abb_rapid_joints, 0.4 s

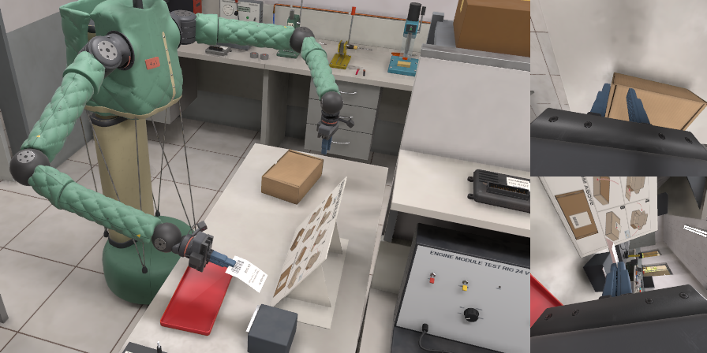R joints 40 66 -52 84 62 1 -80, 942 -605 155, 96 22 -17, 17 4 98, 0. L joints 85 39 -96 90 86 -81 56, 861 186 140, 0 0 -100, 7 -100 0, 30. Torso joints 786. Base. Camera 1570 -1508 1180, -42 72 -55, 85 53 4
T_ROB_R: MoveAbsJ [40.1,65.8,-51.6,83.7,62.2,0.9,-80.0], vmax, fine, tool0;
T_ROB_R: g_MoveTo 0.1;
T_ROB_L: MoveAbsJ [85.3,38.6,-96.0,89.6,86.0,-80.8,55.7], vmax, fine, tool0;
T_ROB_L: g_MoveTo 30.3;
Set_torso [786.5];
Set_base [0.0,0.0,0.0];

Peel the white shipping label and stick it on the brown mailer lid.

T_ROB_R: MoveAbsJ [25.4,60.0,-30.4,90.1,48.6,-8.4,-75.5], vmax, fine, tool0;
T_ROB_R: g_MoveTo 0.0;
T_ROB_L: MoveAbsJ [85.3,38.6,-96.0,89.6,86.0,-80.8,55.6], vmax, fine, tool0;
